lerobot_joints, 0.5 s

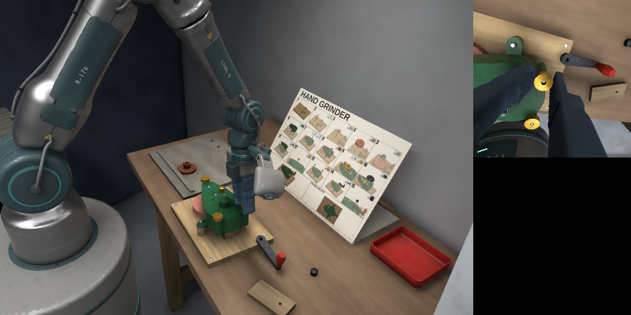R joints 24 30 123 -17 28 -164, 421 -213 112, -6 -13 -99, -41 -90 14, 23. Torso joints 257. Base. Camera -213 -674 759, 66 52 -54, 62 -78 1
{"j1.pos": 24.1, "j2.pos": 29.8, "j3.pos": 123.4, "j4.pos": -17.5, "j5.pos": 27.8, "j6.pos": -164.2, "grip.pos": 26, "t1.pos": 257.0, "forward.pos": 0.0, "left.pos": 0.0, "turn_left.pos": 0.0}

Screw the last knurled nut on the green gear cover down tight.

{"j1.pos": 25.9, "j2.pos": 31.2, "j3.pos": 120.3, "j4.pos": -6.5, "j5.pos": 34.9, "j6.pos": -113.9, "grip.pos": 11, "t1.pos": 257.0, "forward.pos": 0.1, "left.pos": -0.2, "turn_left.pos": 0.0}
